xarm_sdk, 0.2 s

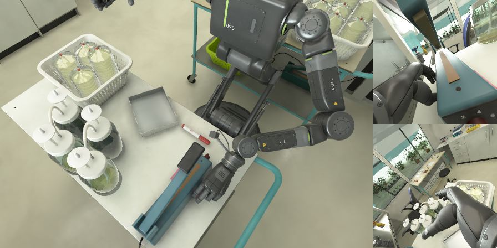R 424 -245 1290, 82 41 -39, 38 -91 -16, 96, tips 15 -12 123, 21 106 124, 4 106 125, -13 107 122, -28 104 102. L 601 217 861, 47 -15 -87, -88 -7 -46, 28, tips 15 -25 124, 23 -68 125, 6 -68 125, -10 -40 66, -21 -39 60. Camera 800 324 1675, -40 -33 -85, -62 78 -1
right.set_servo_cartesian([424.4, -245.2, 1289.9, -157.7, -64.8, 2.0])
right.set_gripper_position(850)
right.move_thumb(14.9, -12.0, 123.1)
right.move_index(21.1, 105.6, 124.2)
right.move_middle(3.9, 106.3, 125.3)
right.move_ring(-12.5, 106.7, 121.6)
right.move_little(-28.2, 104.3, 102.2)
left.set_servo_cartesian([600.9, 217.1, 861.1, -152.0, -9.7, -90.5])
left.set_gripper_position(248)
left.move_thumb(15.1, -25.4, 124.1)
left.move_index(23.3, -68.3, 125.1)
left.move_middle(6.0, -68.4, 125.2)
left.move_ring(-10.1, -40.0, 66.2)
left.move_little(-21.0, -39.4, 59.8)

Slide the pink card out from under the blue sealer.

right.set_servo_cartesian([424.5, -245.2, 1290.0, -157.7, -64.8, 2.0])
left.set_servo_cartesian([600.8, 218.1, 860.6, -152.0, -9.7, -90.5])
left.set_gripper_position(257)
left.move_thumb(14.4, -24.1, 124.8)
left.move_index(23.8, -69.2, 125.6)
left.move_middle(6.0, -68.5, 125.2)
left.move_ring(-10.2, -40.1, 65.4)
left.move_little(-20.7, -39.4, 60.0)
